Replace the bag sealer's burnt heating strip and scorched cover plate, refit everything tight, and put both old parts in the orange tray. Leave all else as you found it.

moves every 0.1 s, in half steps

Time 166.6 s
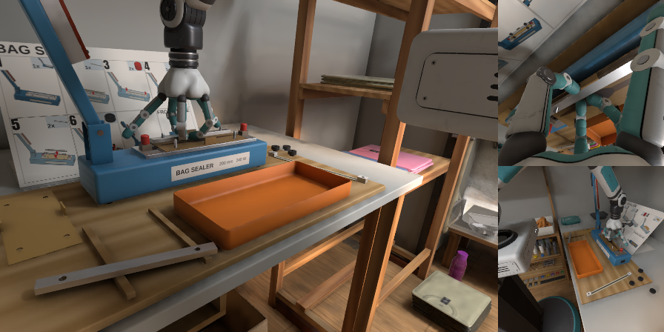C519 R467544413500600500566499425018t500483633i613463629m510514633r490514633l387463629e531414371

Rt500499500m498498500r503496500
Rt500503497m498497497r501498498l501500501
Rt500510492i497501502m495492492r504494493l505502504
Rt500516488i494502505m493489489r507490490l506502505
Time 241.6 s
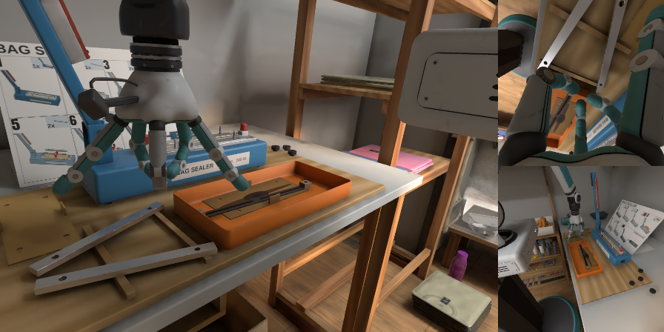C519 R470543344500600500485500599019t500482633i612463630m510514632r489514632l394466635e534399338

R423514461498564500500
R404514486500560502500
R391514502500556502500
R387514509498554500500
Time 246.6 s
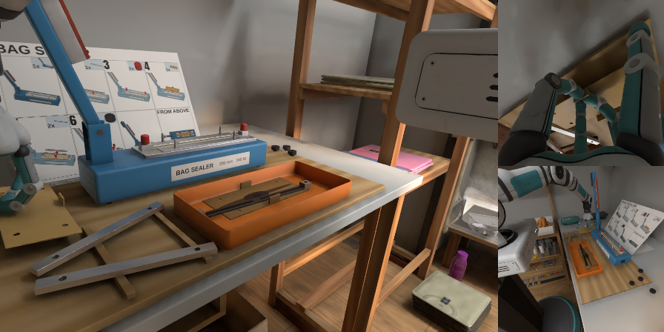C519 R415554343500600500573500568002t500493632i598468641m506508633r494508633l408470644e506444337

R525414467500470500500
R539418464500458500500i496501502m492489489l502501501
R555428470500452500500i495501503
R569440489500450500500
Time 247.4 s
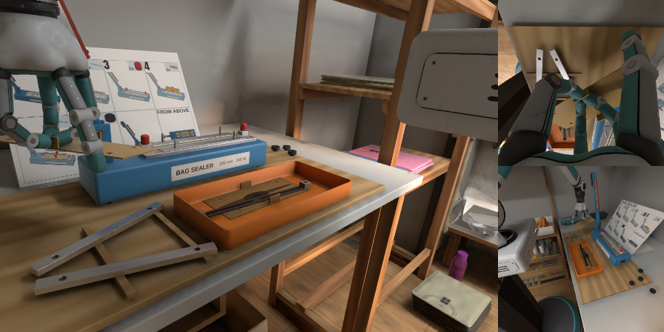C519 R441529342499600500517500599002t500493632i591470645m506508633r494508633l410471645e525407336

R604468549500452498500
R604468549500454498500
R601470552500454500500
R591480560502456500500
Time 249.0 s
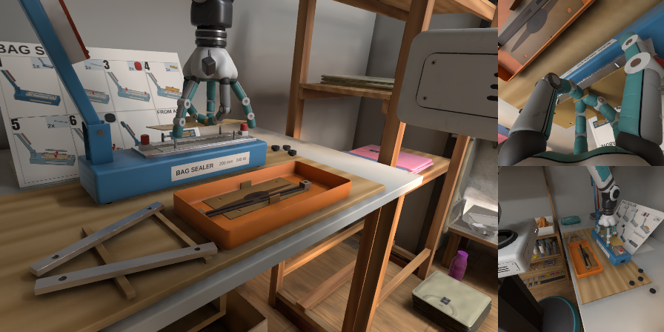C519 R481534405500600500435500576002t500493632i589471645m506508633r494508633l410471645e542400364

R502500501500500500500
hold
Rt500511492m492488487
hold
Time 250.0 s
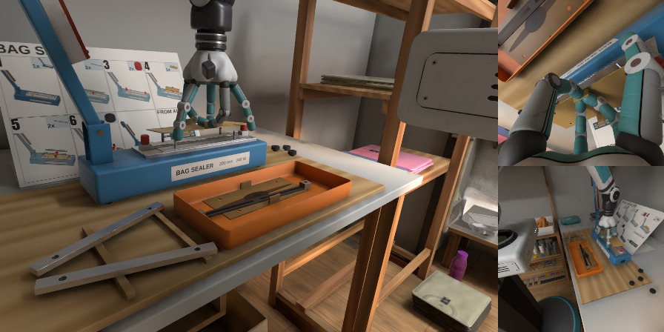C519 R481536405500600500435500576002t500493632i589471645m506508633r494508633l410471645e542401365

R502508500t500510492m491487486
R504506499
R504506499
R504508499
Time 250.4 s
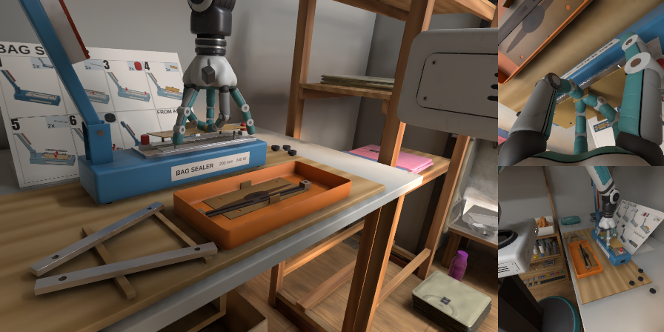C519 R481538405500600500435500576002t500493632i589471645m506508633r494508633l410471645e541402365

R504508499
R502508500
R504508499
R504508499
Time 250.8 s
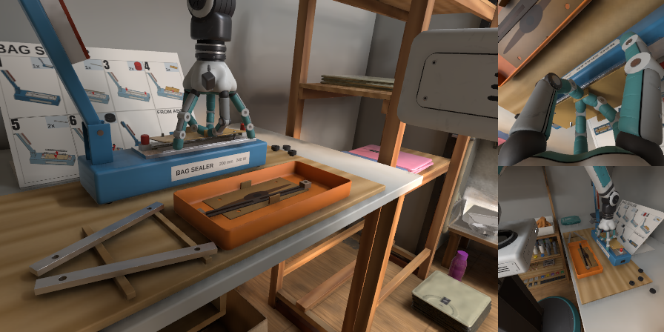C519 R481540405500600500435500576002t500493632i589471645m506508633r494508633l410471645e540403366

R504508499
R502508500
R502508500
R504508499
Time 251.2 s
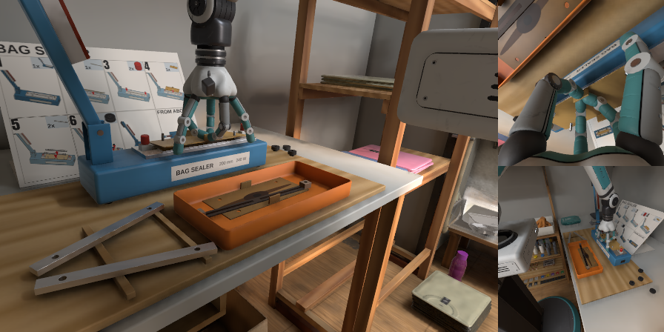C519 R481542405500600500435500576002t500493632i589471645m506508633r494508633l410471645e539404367

R504508499
R504506499
hold
hold
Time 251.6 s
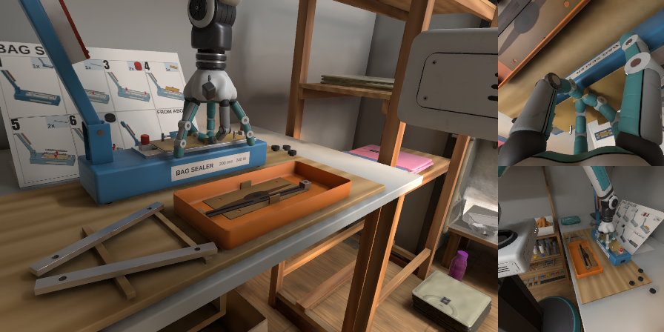C519 R482544404500600500435500576002t500493632i589471645m506508633r494508633l410471645e538405367

hold
Rt500507496m494491491r505493494
Rt500502499m498498498r501498499
Rt500499500m500501500r500501500
hold
Rt500499499m500501499r500501499
Rt500499499m500501499r500501499
Rt500495499i503499499m502503499r498503499l497499499
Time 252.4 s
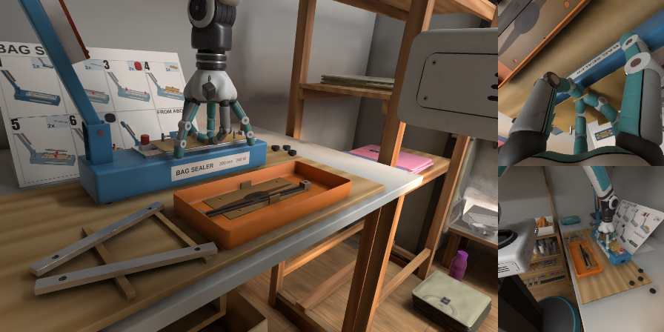C519 R482544404500600500435500576006t500491633i589471645m507509633r493509633l410471645e538405367

Rt500493500i510497495m503504500r498504500l489496494
Ri517494490m502503500l487496492
Rt500497500i514495491r499502500l487496492
Ri512496492l489496491
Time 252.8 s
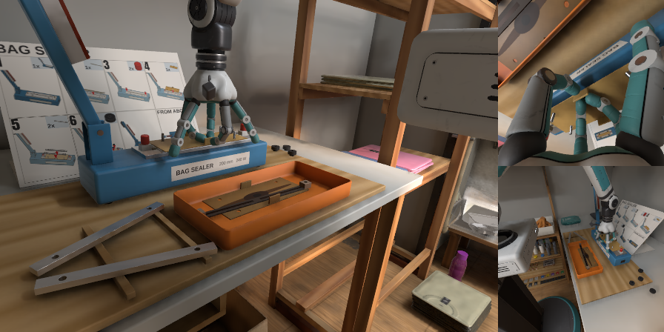C519 R482544404500600500435500576015t500484632i602467637m509512632r491513633l398467638e538405367

Ri508497494l490496492
Ri507498494l493497493
Ri504499496
R502496500t500497500m502503500r498502500
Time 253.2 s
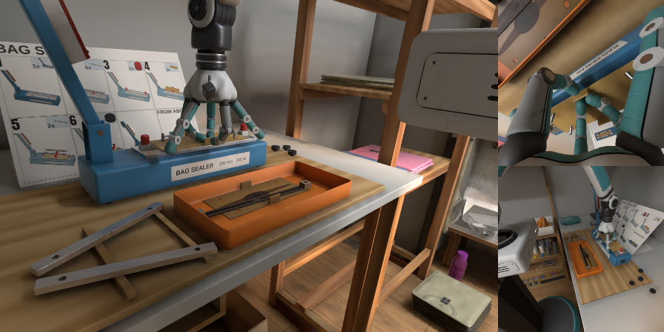C519 R482544404500600500435500576016t500484632i611464631m509513632r491513633l390464631e538405367

R502486500t500494500m504505500r496505500l498500498
R502474500500498500500i501500499l498500498
R502458493500490500500
R502450481500476500500l498499498
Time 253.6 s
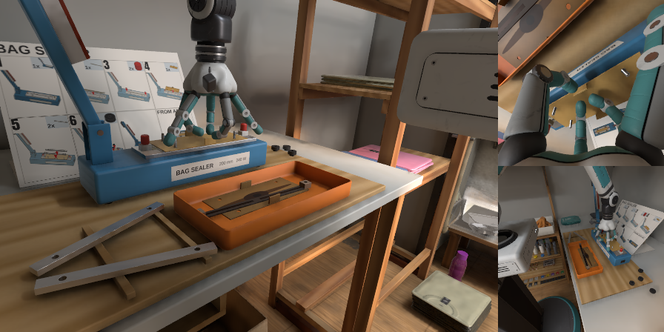C519 R481539404500600500432500574027t500478632i612464629m513517632r487517633l393465634e540402365

R497456464500454500500l498499498
R495472446500432500500
R493492430500410500500
R490508418500394500500
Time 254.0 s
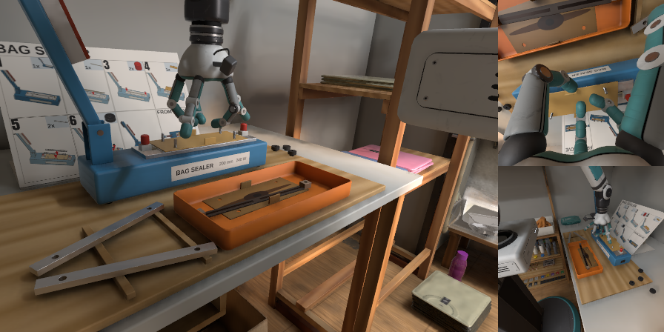C519 R480533393500600500406500534028t500478632i612464629m513517632r487518633l393465635e543397358

R489514414500388500500l497499497
R491514414498388500500
R493514413498388500500
R491514414498386500500
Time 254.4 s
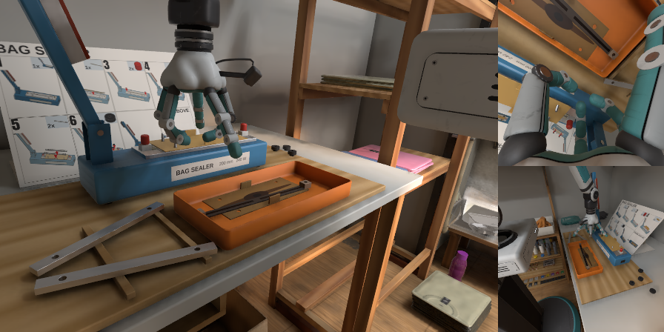C519 R478537375500600500411500454028t500478632i612464629m513517632r487518633l394465635e540396351

R489514414500386500500
R487516415500388500500
R484516417498388500500l495499496
R473514422498386500500
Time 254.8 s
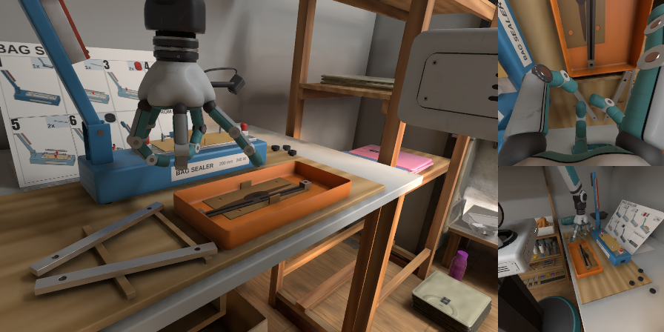C519 R475540356500600500475500403028t500478632i612464629m513517632r487518633l394465635e537397343

R456514428498386500500
R441516436498388500500l496499496
R430518443498390500500l497499497
R430520449499398502500l497499497
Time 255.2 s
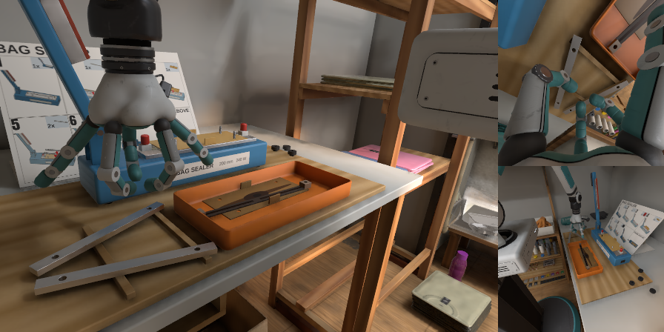C519 R463544342501600500555500417028t500478632i612464629m513517632r487518633l390465632e529404337

R441524461499418502500
R458526471500440502500
R477522483500464502500
R492516492500484500500l497499497
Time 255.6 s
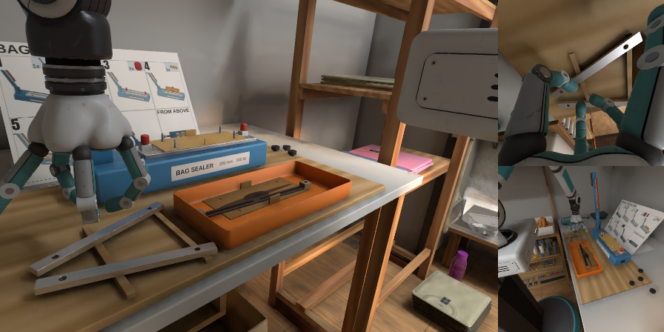C519 R452550335500600500587500451028t500478632i612464629m513517632r487518633l389464631e522412333

hold
hold
R502496501499500502500
hold
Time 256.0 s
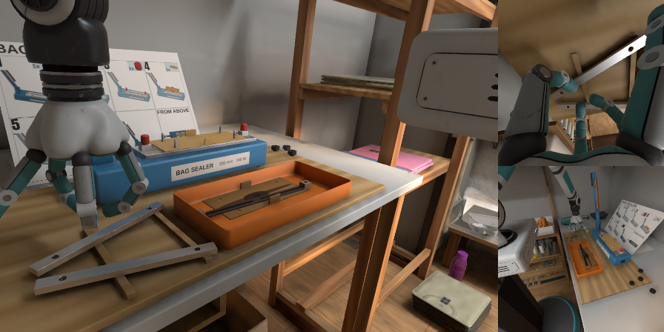C519 R452551335501600500588499453028t500478632i612464629m513517632r487518633l388464630e521412333

Rl498499498
R502498500
hold
Rl500500499
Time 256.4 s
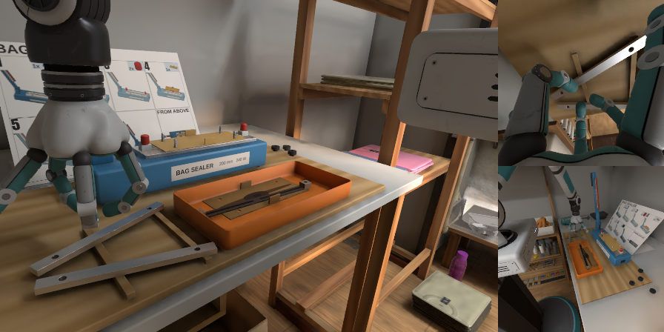C519 R452551335500600500588500453028t500478632i612464629m513517632r487518633l387463629e521412333

hold
hold
R502508500l497499497
R502520501l496499496
